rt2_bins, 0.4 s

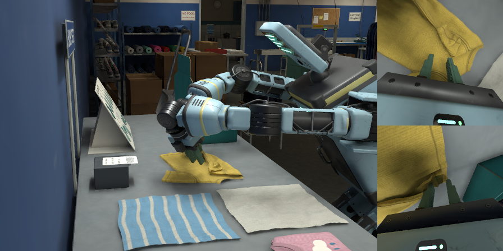R 579 -123 34, -26 -45 -86, 33 -87 36, 28. L 600 102 57, -44 -29 -85, -66 74 9, 30. Base. Camera 698 1441 515, -5 -97 -24, -100 5 0

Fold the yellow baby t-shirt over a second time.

0 131 137 140 137 90 92 190 129 135 137 149 110 135 185 128 128 128
